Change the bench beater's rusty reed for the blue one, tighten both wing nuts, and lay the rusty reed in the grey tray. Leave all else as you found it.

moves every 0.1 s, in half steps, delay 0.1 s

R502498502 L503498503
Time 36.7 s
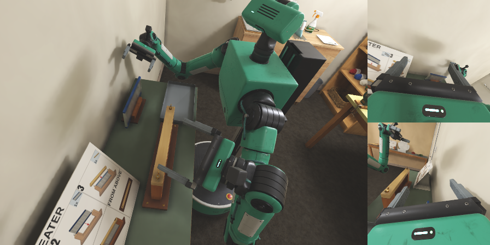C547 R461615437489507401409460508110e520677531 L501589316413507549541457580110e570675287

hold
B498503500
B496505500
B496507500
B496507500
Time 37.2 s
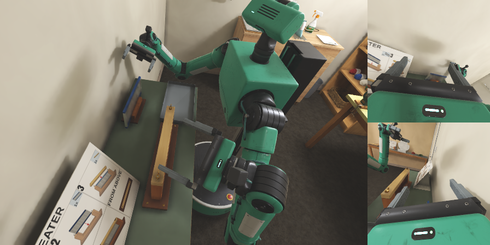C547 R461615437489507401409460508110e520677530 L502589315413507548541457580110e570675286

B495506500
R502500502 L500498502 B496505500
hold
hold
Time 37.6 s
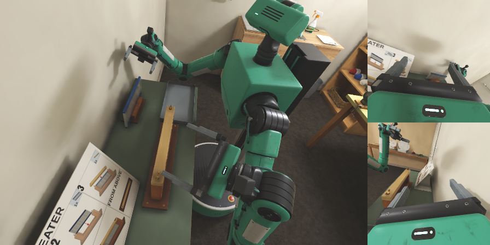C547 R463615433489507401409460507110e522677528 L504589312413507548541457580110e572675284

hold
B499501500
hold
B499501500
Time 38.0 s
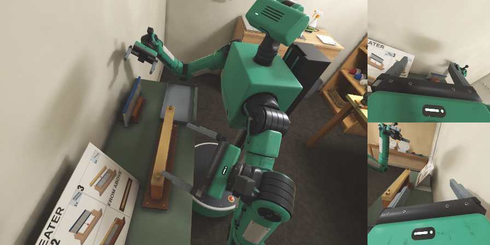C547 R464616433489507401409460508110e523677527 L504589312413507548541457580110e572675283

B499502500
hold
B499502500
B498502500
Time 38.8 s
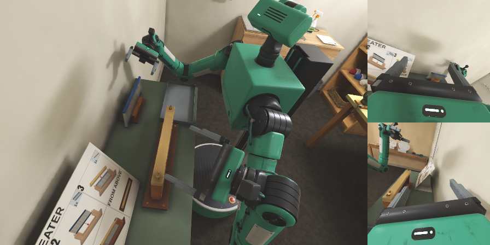C547 R465615431489507401409460508110e524677526 L505589310413507548541457580110e574675282

B498504500
B497504500
B497504500
B497504500
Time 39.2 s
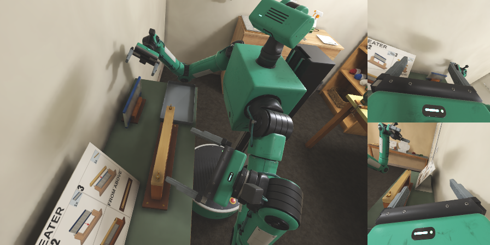C547 R466615430489507401409460508110e525677524 L506589308413507548541457580110e575675280

B497504500
B497504500
B497504500
B497504500
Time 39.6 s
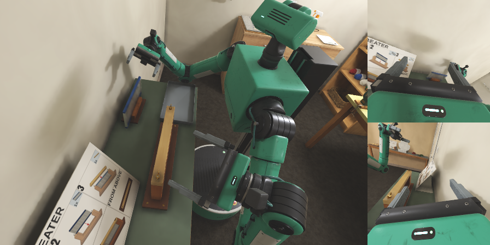C547 R467615428489507401409460508110e526677522 L508589307413507548541457580110e576675278

B497505500
B497505500
B497505500
B497504500
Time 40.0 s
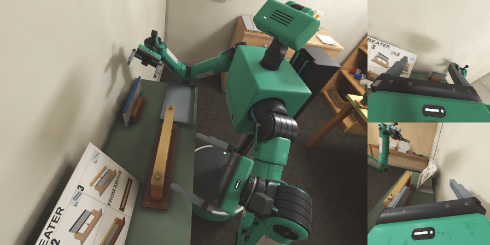C547 R469615426489507401409460508110e528677520 L509589305413507548541457580110e577675276

B497504500
B497504500
B497505500
B497505500
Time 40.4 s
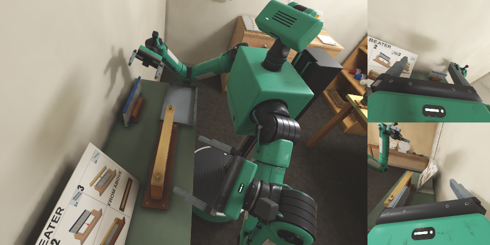C547 R470615425489507401409460508110e529677519 L510589303413507548541457580110e579675275

B497504500
B497504500
B498504500
B498504500
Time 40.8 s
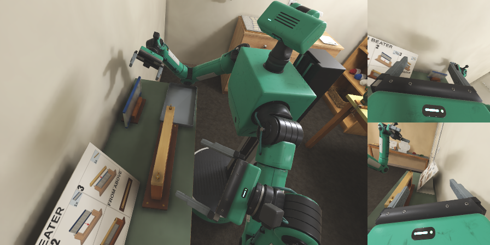C547 R471615423489507401409460508110e530677517 L512589301413507549541457580110e580675273

B498503501
B497503501
B497503500
B498504500
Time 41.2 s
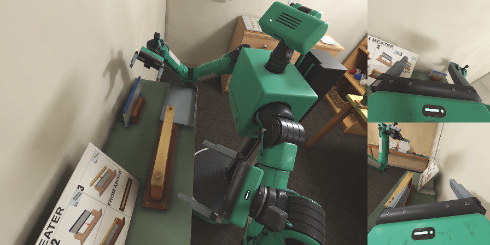C547 R472615422489507401409460508110e531677515 L513589300413507548541457580110e581675271

B499503500
B499503500
R501498496500500500500 B503496500
B506490501
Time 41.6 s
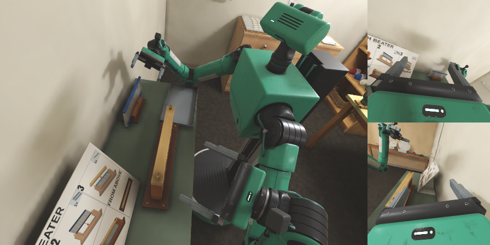C547 R473616421488507401409460508110e532677515 L513588299413507549541457580110e582675270

B506491501
hold
hold
hold
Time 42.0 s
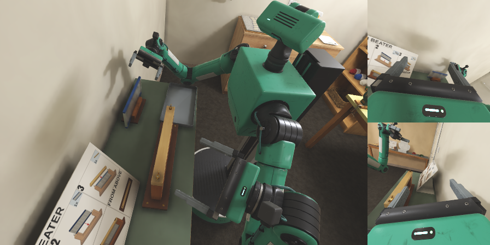C547 R470616424489507401409460508110e530677517 L511589302413507548541457580110e580675273

hold
hold
hold
hold
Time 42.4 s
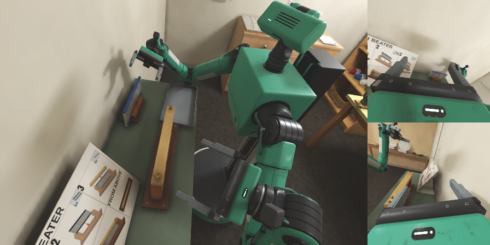C547 R471615423489507401409460508110e530677517 L512589301413507548541457580110e580675273

hold
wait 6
R502496502 L502496502
R502486502e498488498 L502484502e500488500
R502470502e500470498 L503468503e500470500
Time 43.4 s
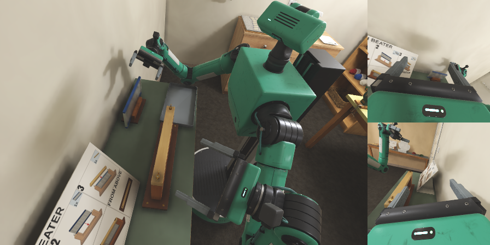C547 R471615423488507401409460508110e530677517 L511589301413507548541457580110e580675273

R504454501e498458500 L503454503e500456498
R504448501e496454501 L503448503e499452496
R503450503e496454499 L504450501e499452496
R502458502e500458500 L502458500e500458500
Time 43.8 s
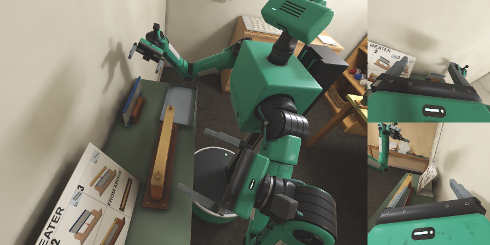C547 R471605423488507401409460508110e529669517 L512578301413507548541457580110e580666272

R502472502e506468499 L502470502e502472509
R502488502
hold
hold
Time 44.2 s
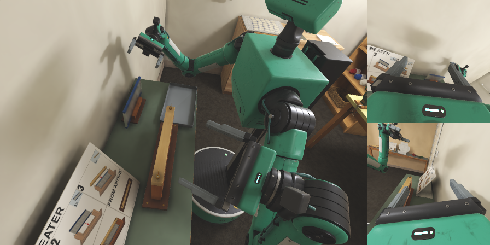C547 R471601423488507401409460508110e530662517 L512574301413507548541457580110e580660273

hold
hold
B499502500
B494509500
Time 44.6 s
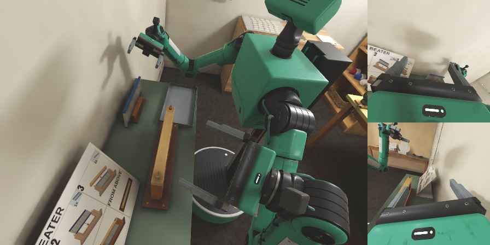C547 R471601423489507401409460508110e530662517 L511574301413507548541457580110e580660273

B486520500
B478531500
B472540500
B468546500
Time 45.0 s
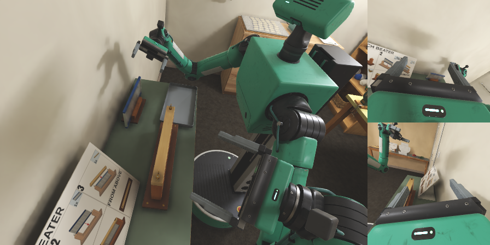C547 R476601416489507401409460508110e536662509 L516573295413507548541457581110e585660265

B467547499
B470544499
B474537500
B480528500
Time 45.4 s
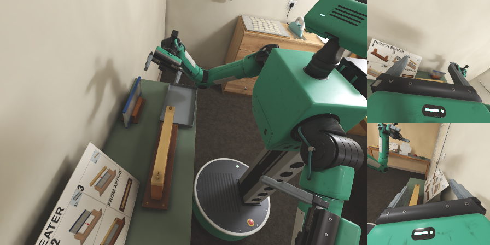C547 R492600393488507401409460508110e550662490 L533574271413506549542457580110e599660246

B489516500
hold
hold
hold
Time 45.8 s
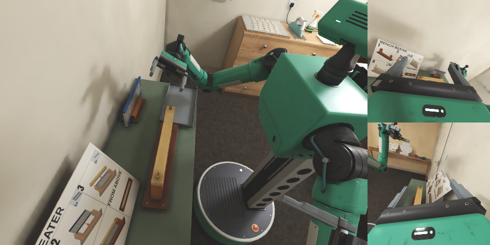C547 R496601388488507401409460508110e556662482 L536574266413507549542457580110e605660237

hold
hold
hold
hold
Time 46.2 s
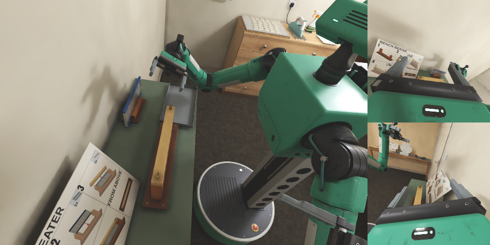C547 R496600388488507401409460508110e555662482 L537574266413507549541457580110e605660238

hold
hold
hold
R505508505511500498460 L496506509497500495460
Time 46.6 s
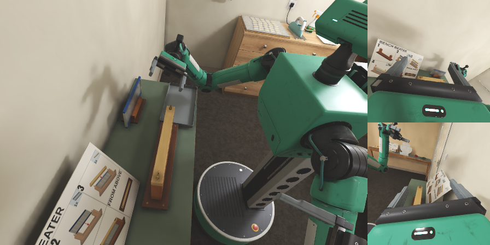C547 R496600388488507401409460508110e555662482 L536574266413507549541457580110e605660238

R506518512523500497460 L487518522492500488460
R505526515532500495460 L477532536488500481460
R507530516536500494460 L471542547483500474460
R506530518538502494471 L466548552482500469473
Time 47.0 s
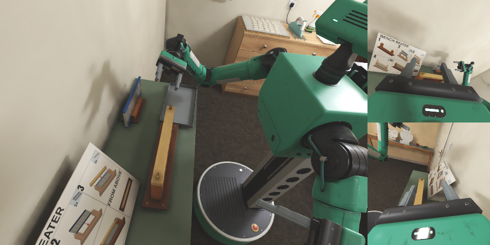C547 R497605390489525404408462501058e553657487 L532579271414519548537458583056e606657235

R508530518538502494500 L464550551483500467500
R508532518538500494500 L464550551481500467500
R508532518538500494500 L465550554481500467500
R508530520538500494500 L467550554480502469500
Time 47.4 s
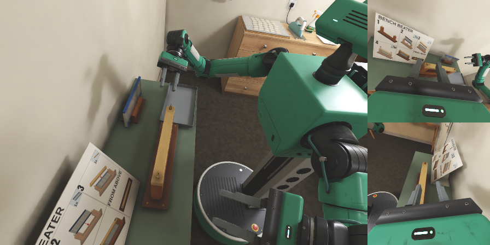C547 R498611393489549413406466492039e549646493 L525589281421543544528461588039e610642226

R506528520536500496500 L468548552482502471500
R505520515527500498500 L477536538487500477500
R506514512517500498500 L487522520491498484500
R506510508513500497500 L494516509494498490500e533368489
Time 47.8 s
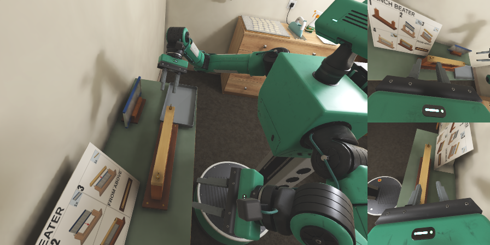C547 R498618397491569428405471485039e546638495 L517600291433564538521467592039e612613216

R505508507513500499500 L493514515494500490500e533350497
R505506507513500499500 L491514523494502490500e512358509
R504510509513500499500 L488516528494502488500e490376516
R503520513521500497500 L480528532491502484500e466364533
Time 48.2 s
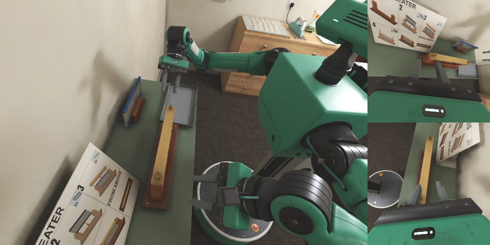C547 R499620398492577436405475482039e544635495 L515605294440572534518471594039e618584215

R506524518530500496500 L474540541485502476500e437342553
R508528520534500495500 L470548551482500471500e407348573
R507530522536500494500e480454499 L469552555482500469500
R507530522538500494500e481430510 L470554553483502467500
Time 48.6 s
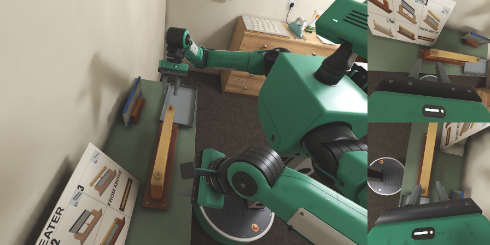C547 R500625401494587452404481478039e541630494 L510613301452584527514477596039e605553226

R509528523538502494500e483424511 L470554551481500467500
R509528523538502494500e483428504 L470554551480500469500e375460591
R509530523536500494500e482430496 L470554553482502469500e375506572
R508526518534500495500e483436492 L470552549482500469500e378538558
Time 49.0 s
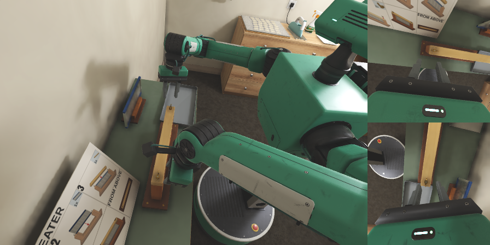C547 R501632406497598479404492474039e537615496 L502625312475596514509488599039e579538245

R507520516528500496500e486448489 L472548541484500470500e390550553
R504510509517500498500e490468491 L480536534489500477500e417540549
Re495488495 L488524526491500486500e446522541
R506498501 L496510516495500493500
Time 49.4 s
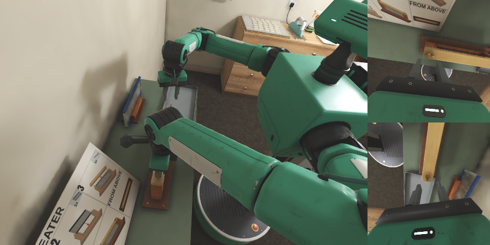C547 R501637409500600499404500473039e535604494 L496636321497600502508498600039e557546257

L501502504498500498500
hold
L500498498
hold
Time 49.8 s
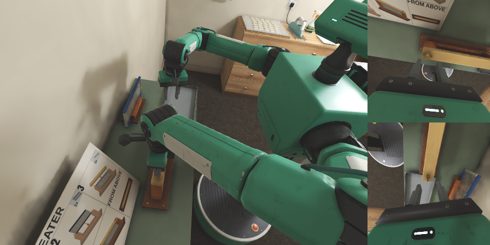C547 R502637409500600500404500473039e535604494 L495638323500600500508500600039e553547260

hold
L504498501
L504496499
R504498499 L504496499
hold
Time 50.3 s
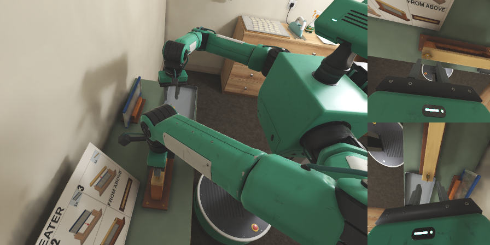C547 R502637409500600500404500473039e535604494 L495638323500600500508500600039e553546260

hold
hold
R502496500
Re497502497 L502496500e500506502
Re497508495 Le502512502
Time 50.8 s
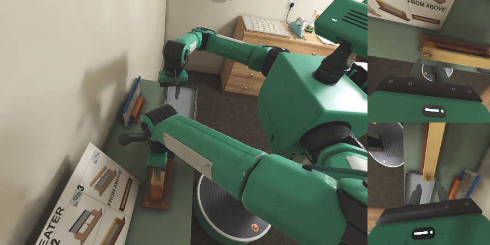C547 R502637409500600500404500473039e535604494 L495638323500600500508500600039e553546259

Re495512495 Le504516501
R502496500e495514495 Le504520501
Re495516493 Le506524501
Re495518493 Le508526502
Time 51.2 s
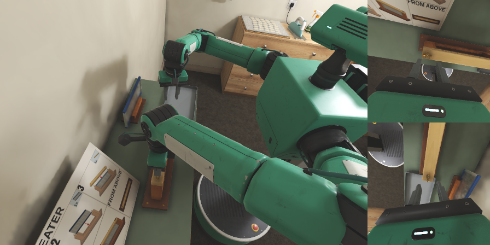C547 R502637409500600500404500473039e534606494 L495638323500600500508500600039e555549259

Re494520492 L504496501e508528502
Re494520492 Le508530502
Re494522490 Le508530502
Re494522490 Le507530504
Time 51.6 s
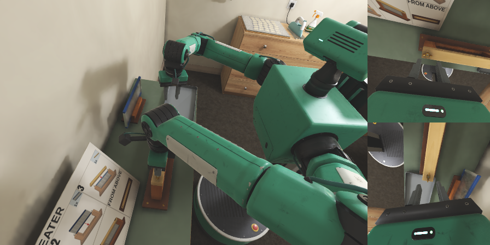C547 R502637409500600500404500473039e533610493 L495637323500600500508500600039e558555259

Re496520491 Le505530503
Re495520493 Le505530503
Re495518493 Le503526503
Re495516493 L504500499e503522505
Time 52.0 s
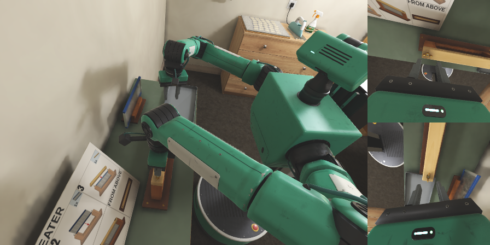C547 R502637409500600500404500473039e533614492 L495637323500600500508500600039e560561259

R502500500e497512493 Le501518504
Re497510495 L502500500e499516504
Le497512503
L502500500
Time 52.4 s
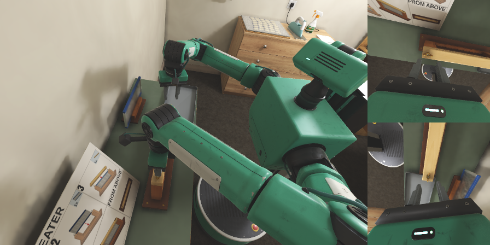C547 R502637409500600500404500473039e532617491 L495637323500600500508500600039e561564259

hold
hold
R499514494e502494502 L497508505
R497530487e502484500 L491518512e474520506
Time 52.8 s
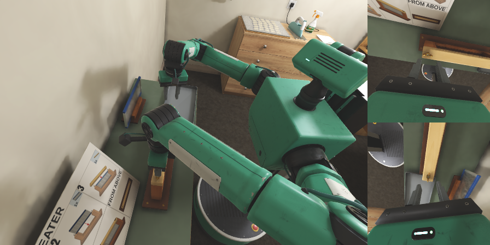C547 R502637409500600500404500473039e532617490 L495638323500600500508500600039e561565259

R495542485e502480500 L481528518e461534508
R495550485e504478501 L477536521e460536513
R498546489e503480503 L481542520e462534514
R503534497e502494502 L488540516e468534507
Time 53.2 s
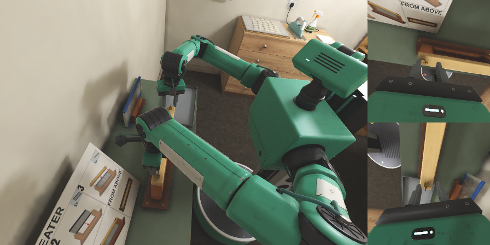C547 R500648406500600500404500473039e533613491 L490645327500600500508500600039e555570261

R504516499 L496534507e479526503
R502504502 L500526500500502500500e488518499
R499498512500502500500 L507512485500508500500
R495498523500506500500 L514502474500514502500
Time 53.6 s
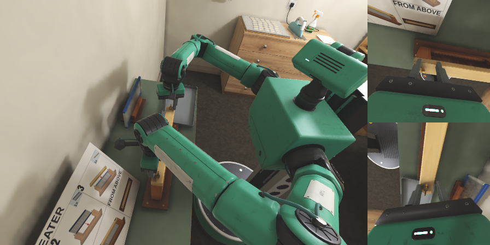C547 R501651406500600500404500473039e534612492 L489652328501600500510500600039e551575262

R489498528500508500500 L524498477500516502500
R482498527500506500500 L532496487500516500500
R474498515500506500500 L537498492500516500500
R469498501502508502500 L540498495500516500500
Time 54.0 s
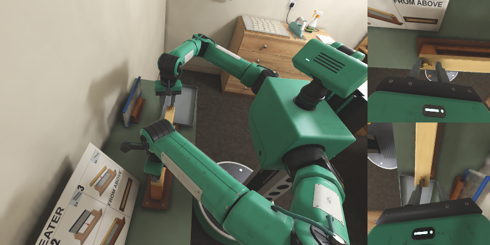C547 R497651411500600500402500478040e536612495 L494652324500600500521500598039e555576256

R475498484502508502500 L534498506500516500500
R483498474500506500500 L526500520500516498500
R493498470500506500500 L516500530500516498500e484504515
R502498472500508500500 L507500534500516500500e480506518
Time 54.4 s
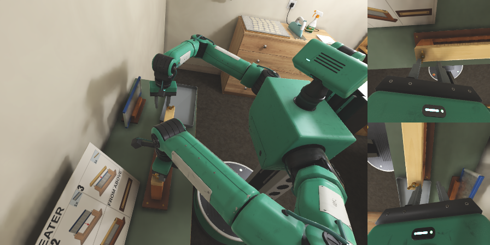C547 R493651408500600500402500483040e533612491 L500652325500600500532500595040e557575254

R511498470500508502500 L493498529500516500500
R518498473498506502500 L481498522502516500500
R526500483498506500500 L474498517502516500500
R533500497500506500500 L473498512502518500500
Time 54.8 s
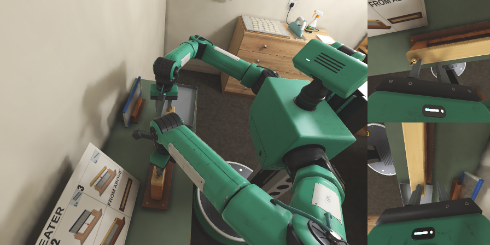C547 R495651402500600500401500488039e531612487 L498652331500600500544500590039e553576258

R532498511500508500500 L476498497500518500500
R528498521500508500500 L480498479500516500500
R518496529500506500500 L487498468500516502500
R505498532500506500500 L496498464500516502500
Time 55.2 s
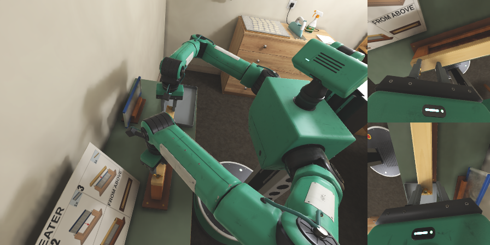C547 R500651404500600500400500493039e533612490 L493652330501600500554500584039e551577259

R498498534500508500500 L511498468500516500500
R494498536500508498500 L524498475500516500500e514514473
R484498527500506500500 L530498478500516500500
R473498512500506500500 L534498479500516500500
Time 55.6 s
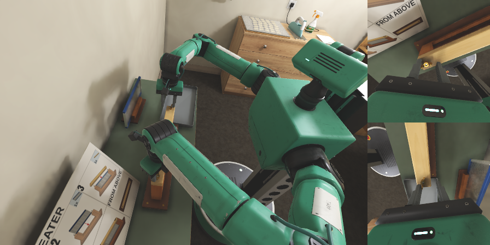C547 R499651412500600500400500499040e536612496 L496652324500600500565500576039e554579254

R470498497500506500500 L535498491500516500500
R470498487500506500500 L533500508498516500500
R480500479502506500500 L526498522498516500500
R494500472500508502500e485490474 L516498528500516500500
